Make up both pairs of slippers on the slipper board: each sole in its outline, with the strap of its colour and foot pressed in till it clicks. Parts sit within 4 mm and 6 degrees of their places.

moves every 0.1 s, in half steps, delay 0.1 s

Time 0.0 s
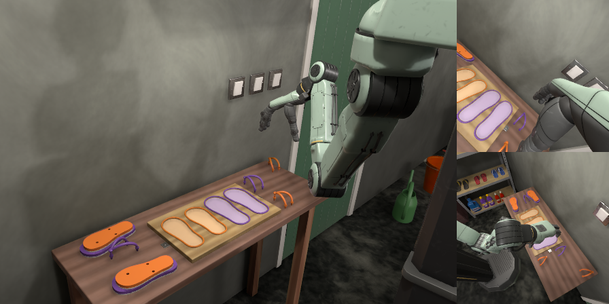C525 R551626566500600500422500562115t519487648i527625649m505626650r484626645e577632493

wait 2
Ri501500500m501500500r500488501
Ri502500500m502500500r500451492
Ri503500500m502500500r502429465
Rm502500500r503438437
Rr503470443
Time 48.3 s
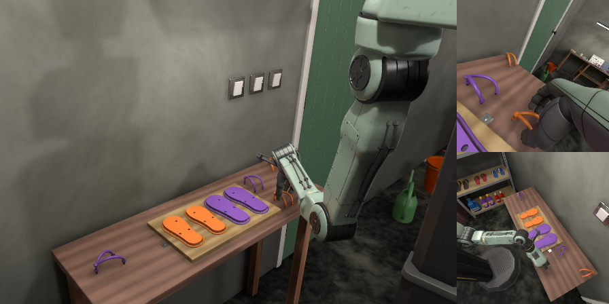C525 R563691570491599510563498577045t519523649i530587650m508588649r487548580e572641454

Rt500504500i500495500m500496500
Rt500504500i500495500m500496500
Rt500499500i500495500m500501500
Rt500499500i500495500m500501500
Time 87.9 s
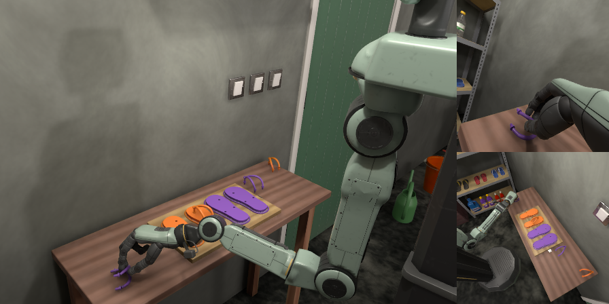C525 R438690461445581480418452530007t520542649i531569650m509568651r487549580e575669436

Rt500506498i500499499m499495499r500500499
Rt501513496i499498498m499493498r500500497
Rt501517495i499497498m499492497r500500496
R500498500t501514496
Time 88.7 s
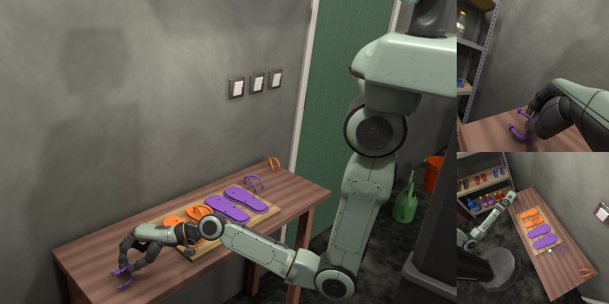C525 R439688461445581480418452530004t520544648i530568649m508567650r487549574e575669436

R500490500r500501497
hold
Rm499492496r500501497
hold
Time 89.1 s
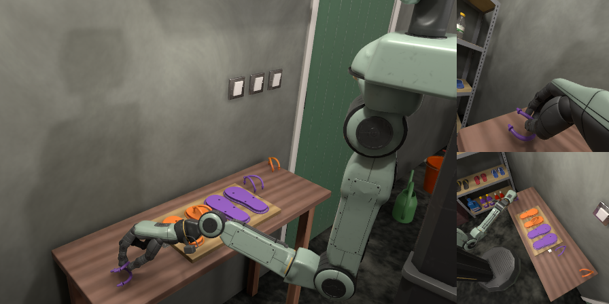C525 R439686461445581480418452530004t520544648i531568650m509567650r487550571e575669436

R500498500
R500490500r500501498e500490500
R500476500e500474500
R500466500e500464500
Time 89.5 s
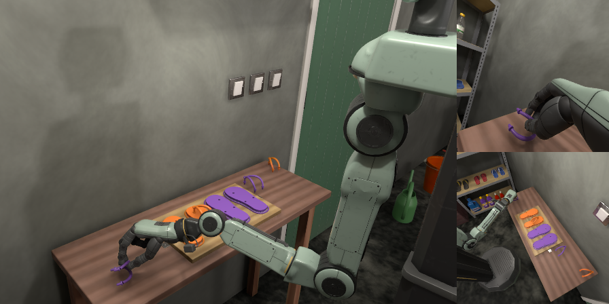C525 R438685461445581480418452530004t520544648i531568650m508567650r487550568e575668436

R500468500e500466500
R500480500e500478500
hold
hold
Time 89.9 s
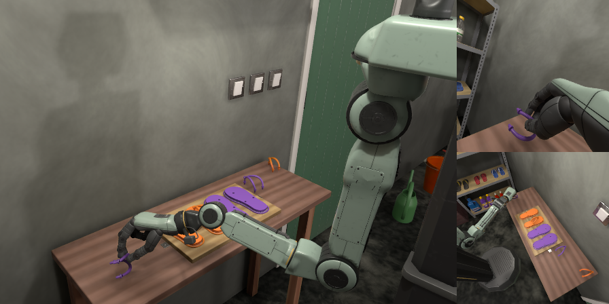C525 R438679461445581480418452530004t520544648i531568650m508567650r487551567e575661436

hold
hold
R500500497502502494500
R500502497506502487500
R498504496512504476500
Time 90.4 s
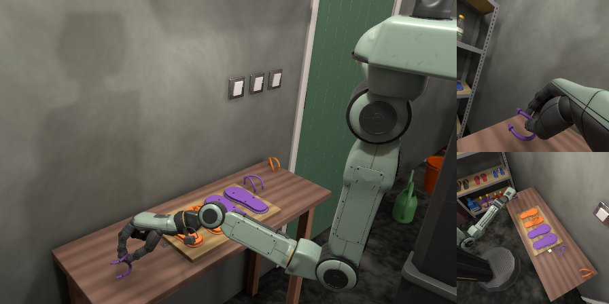C525 R439679460447582481417453530004t520544648i531568650m508567650r487551567e574661436

R495506496517508467500
R493504496520510460500
R492506494523512454500
R492506494522512448500
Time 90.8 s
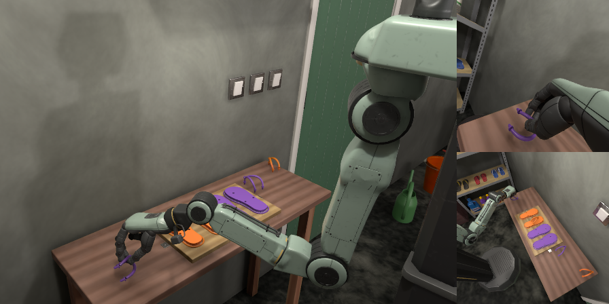C525 R439681460467594493409470530004t520544648i531568650m508567650r487551567e566661438

R493508496521512447500t500512496i499495498m499491495r500501500
R493510496519512449500
R491510495518512447500
R491510495516512446500
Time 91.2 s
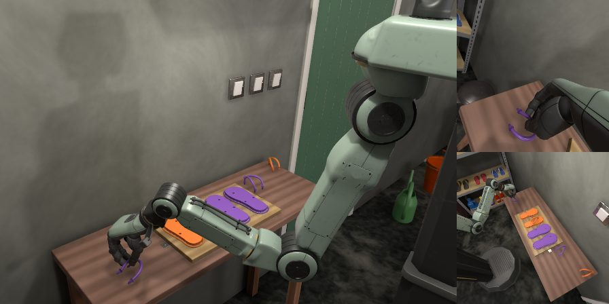C525 R439684460505599510407500537004t520544649i531568649m508567650r487552567e546656438

R490512497514512449500
R491512498511510452500
R494510498509508458500
R496510499508508462500
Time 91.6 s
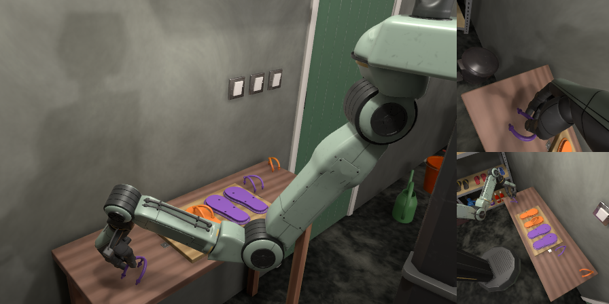C525 R439686460543588518417531547004t520544648i531568649m508566650r487552567e524646437

R496510499505508465500
R496508499504506470500
R497510500503506474500
R497512500504506477500
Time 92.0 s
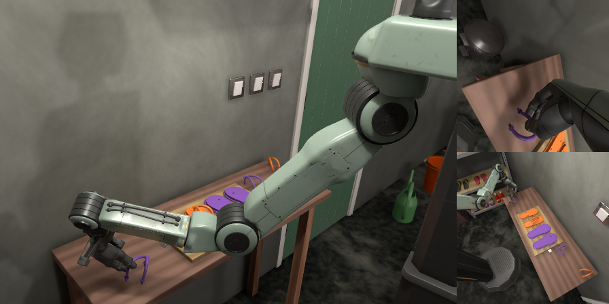C525 R439687459567572519431549553004t520544648i531568649m508566650r487552567e508635436

R497512500503504481500
R500512500500502487500
R501508498
R500504500
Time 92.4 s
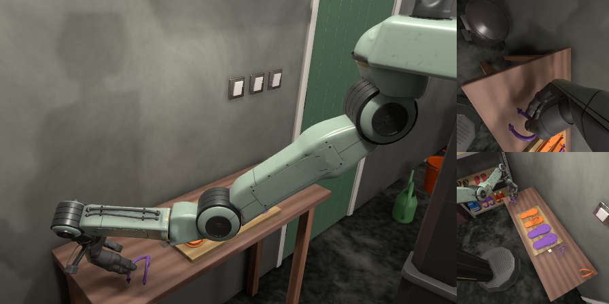C525 R439689459578561518442558556004t520544648i531568649m508566650r487552567e499625435

R502502501
R502502501
hold
hold
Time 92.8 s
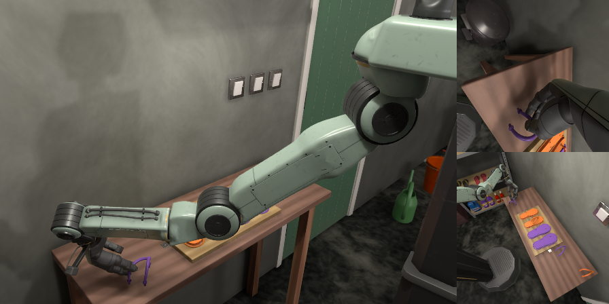C525 R439690459577561517442558556004t520544648i531568649m508566650r487552567e499625436

hold
R501502498500494500500
R501506498499486502500
R503508497499484502500t499512497
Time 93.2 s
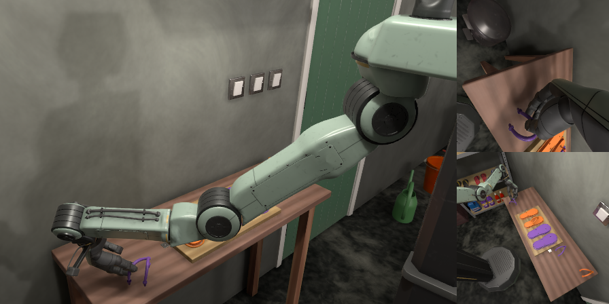C525 R439691459577561520440558554004t520544648i531568649m508566650r487552567e499626435

R503508497499486502500
R500506497499492502500
hold
R500502500
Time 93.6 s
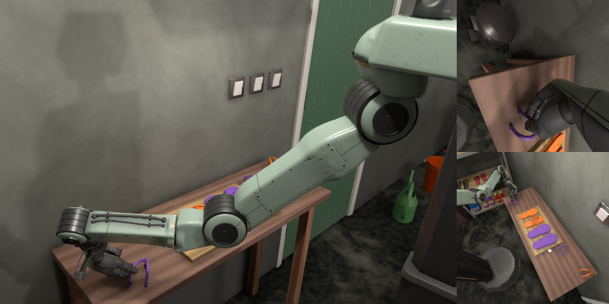C525 R439692459574562526435558549004t519543649i531568649m508566650r487552567e503630434

hold
hold
hold
R500500500500498500500t500506498i500498499m500496498
Rt500501500i500500501m500499500
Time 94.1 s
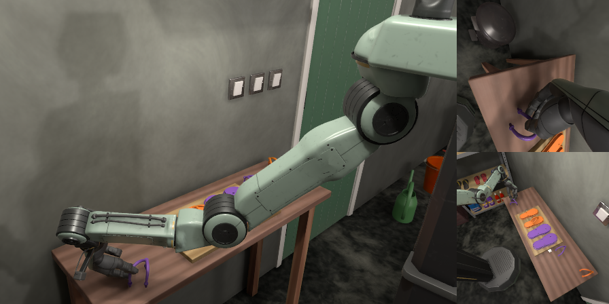C525 R439692459574562526435558549004t519544649i531568649m508566650r487552567e503630434

R500500500500500500500t500499500i500501500m500501500
hold
Rt500499499i500501499m500501499
Rt500499500i500502500
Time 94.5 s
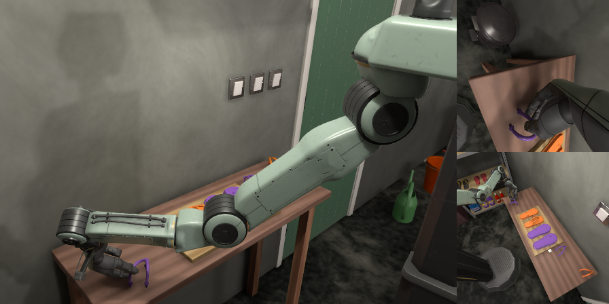C525 R439692459574562526434558548008t519542649i531569650m508568650r487552567e503630434

Rt500495500i500505500m500505500r500500501
Rt500492500i500509500m500509500r500498505
Rt500491499i500511500m500511500r500497508
Ri500508500m500508500r500497508
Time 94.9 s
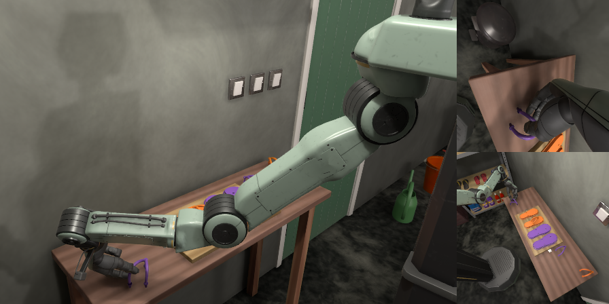C525 R439692459574562526434558548016t519538649i531574649m508573650r487551569e503630434

Rt500497500i500503501r500499507
hold
R497494497r500500503
R491486495
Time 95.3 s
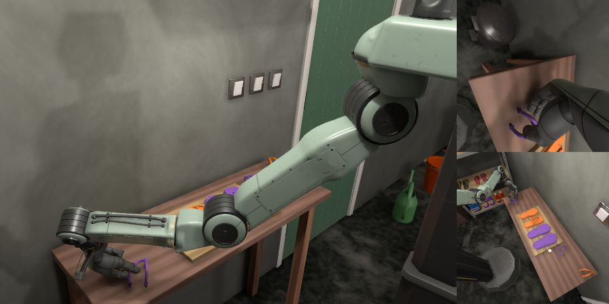C525 R439692459574562526434558548030t519532649i531581650m508580650r487549578e503630434

R484478494
R481474495
R481476495
R487482494
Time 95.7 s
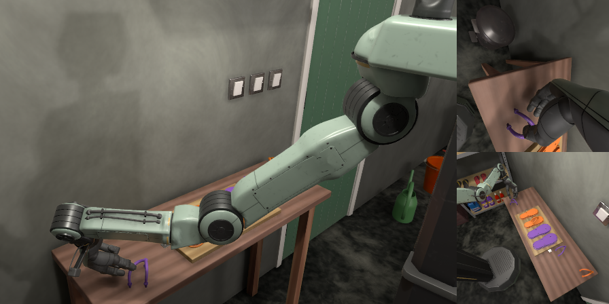C525 R436688458574562526434558548030t519532649i531581650m508580650r487548579e500626434

R491486495
R496494499
R497498500
hold
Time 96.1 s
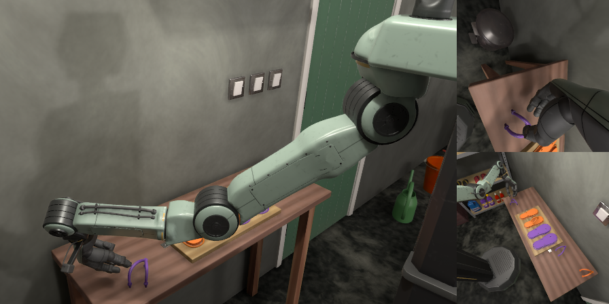C525 R434685457574562526434558548030t519532649i531581650m508580650r487548579e498624433

hold
hold
R502488501t500497500i500503500m500503500
R502476501500498503500t500494500i500506500m500507500
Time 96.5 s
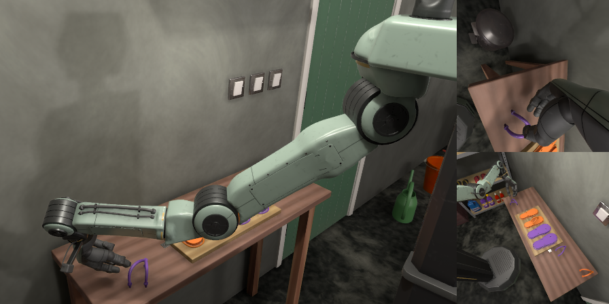C525 R434685457574562526434558548030t519532649i531581650m508581650r487548579e497623433

R503474500499496510500t500490500i500509500m500510500
R506480499497492516500t500489500i500511500m500511500
R509484502496490520500t500489500i500511500m500511500
R515486504495490525500t500492500i500508500m500508500
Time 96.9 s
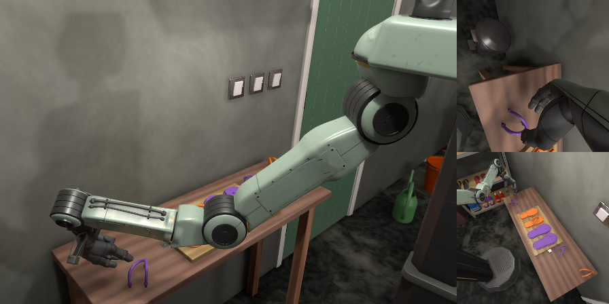C525 R434680457566569528427552544052t519521649i531591650m508592650r487548579e503629433

R518488507494490526500
R521492509494488526500
R522494511493488528500
R522496511491488526500
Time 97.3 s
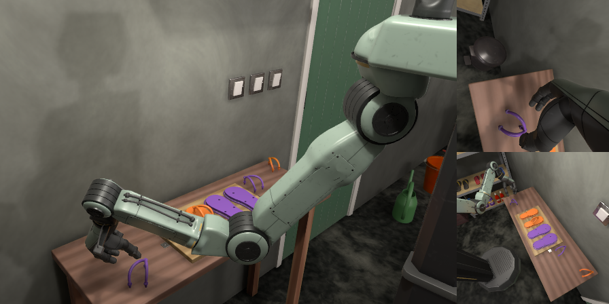C525 R437678459548583530414537535063t519515649i531597650m508598650r487548579e516642435

R522496511490486528500
R522498511490486528500
R524500512488488527500
R522504511487488525500
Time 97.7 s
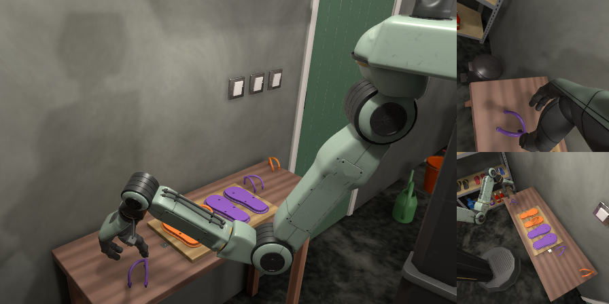C525 R441678461526593527405520523064t519515649i531597650m508598650r487548579e532651438

R522506511485488524500
R519508511485488524500
R516512508488490521500
R513516506491494514500
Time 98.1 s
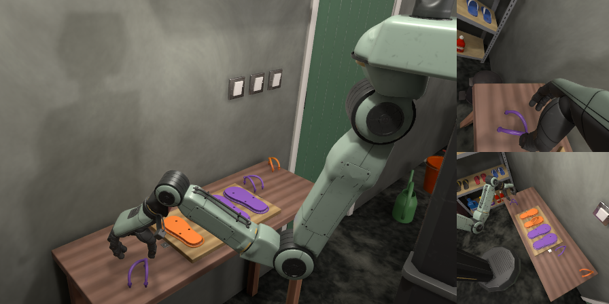C525 R444679463506598518401503513064t519515649i531597650m508598650r487548579e547657440

R507518504494496508500
R502514501
R499510502
hold
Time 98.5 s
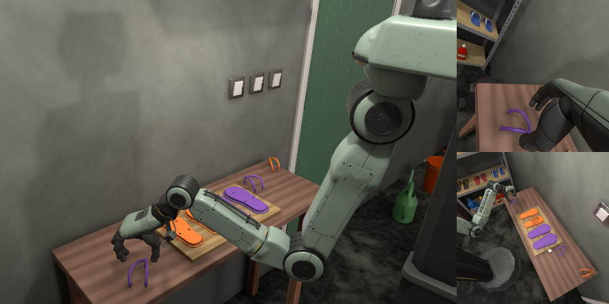C525 R445682463500599514401498510064t519515649i531597650m508598650r487548579e554658440

hold
hold
R501512498
R501526498
R500532500
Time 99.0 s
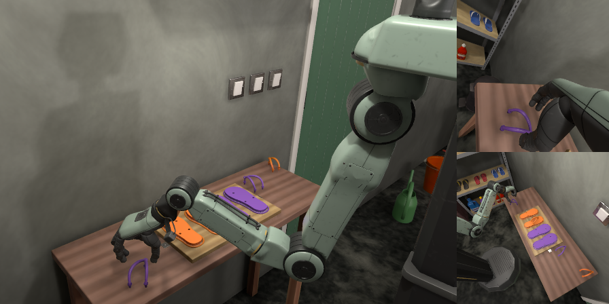C525 R446684463500599514401499510064t519515649i531597650m508598650r487548579e554659440

R502528501
R502520501
R500510500
hold
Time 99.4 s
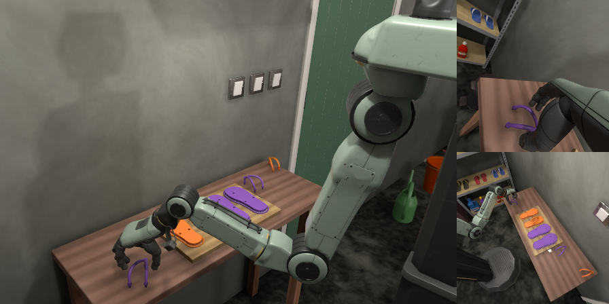C525 R446690463500599514401499510064t519515649i531597650m508598650r487548579e556659440

hold
R500500500
hold
Rt500504500i500498500m500498500
Rt500508500i500495500m500495500
hold
Ri500495500m500495500
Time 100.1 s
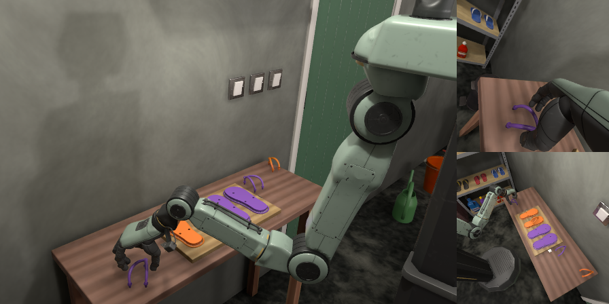C525 R446690463500599514401499510056t519520649i531594650m508595650r487548579e556659440

Rt500504500i500494500m500495500
Rt500504500i500494500m500495500
Ri500493500m500495500
Rt500499499i500499499m500495500
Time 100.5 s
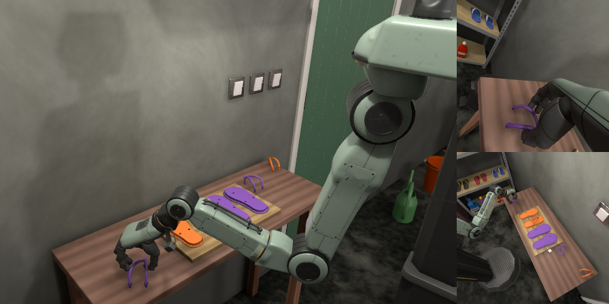C525 R446690463500599514401499510046t519524649i531589651m508589650r487548579e556659440

Rm500495500
Rm500495500
Rt501500500m500495500
Ri500501500m500495500
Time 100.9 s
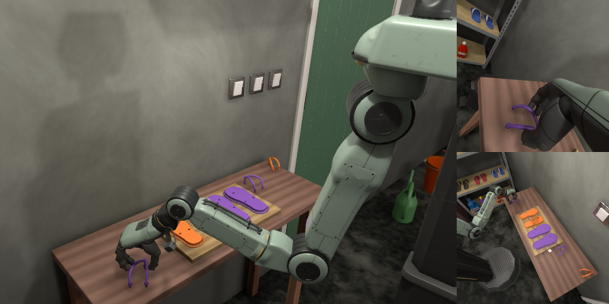C525 R446690463500599514401499510045t519522648i531589650m508583650r487548579e556659440

Rm500495500
Rm500495500
Rt500504500i500499500m500499499
Rt500512499i499495500m500497499r500500498
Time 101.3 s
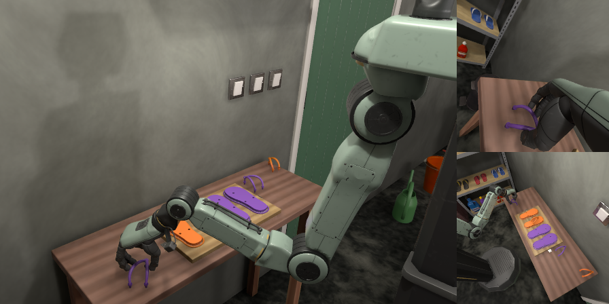C525 R446690463500599514401499510043t520521649i531589650m508578650r487548579e556659440

Rt501518497i499492499m500495497r500500496
Rt501518497i499492499m500492497
R500498500t501518496i499490498m500490496r500500496
R500490500r500500497
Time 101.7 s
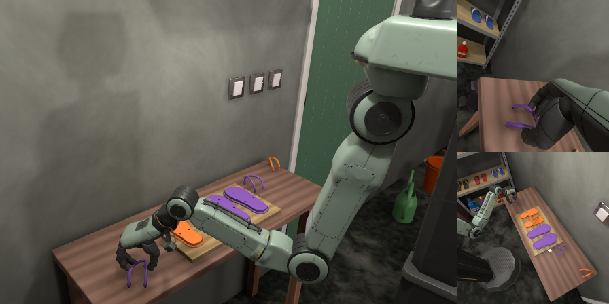C525 R446690463500599514401499510039t520525648i530588650m508579650r487548576e556659440

R500480500r500500497
R500470500m499490497r500501497
R500464500
R500470500r500501497
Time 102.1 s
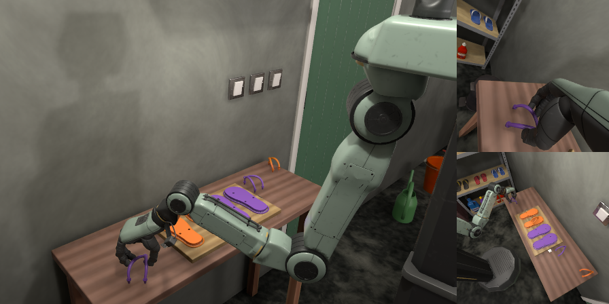C525 R446685463500599514401498510039t520525648i530587650m508579649r487549572e555659440

R500478500
Rr500501497
R500496500
hold
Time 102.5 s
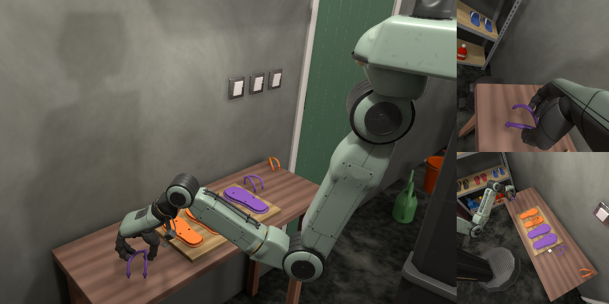C525 R446681463500599514401499510039t520525648i530587650m508578650r487550569e553658440

Rm500491497r499502499
R500498500
R500486500
R500472503
R505460512500498500500
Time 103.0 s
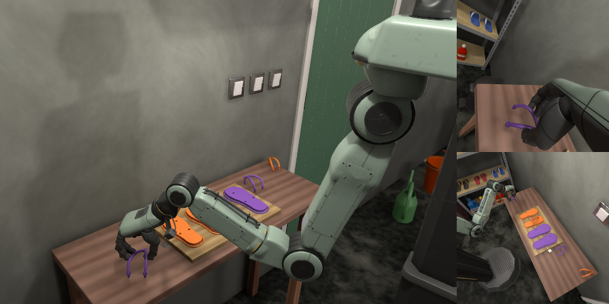C525 R446680463500599514401499510039t520525648i530587650m508579650r486552567e553658440

R511454527500494500500
R524464556500488500500
R536480582498482499500
R541492594500480497500
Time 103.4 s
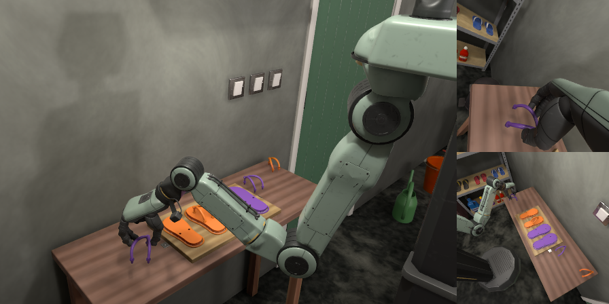C525 R448671470499599514400498505039t520525648i530587650m508579650r486552567e551658443

R542496597501480498500
R544500594501480498500
R547498591500478497500
R549496591500478497500
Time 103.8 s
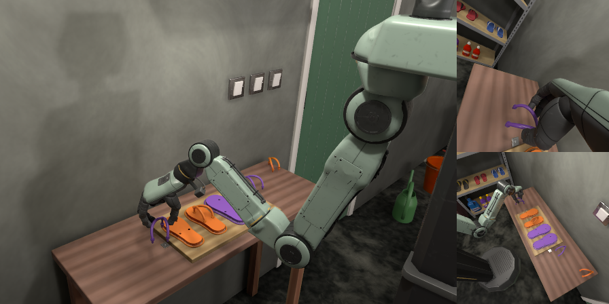C525 R458670491498599514401499490039t520525648i530587650m508579650r486552567e551657451

R551498592501480498500
R554498589501480498500
R556498586501480498500
R560498584501480498500
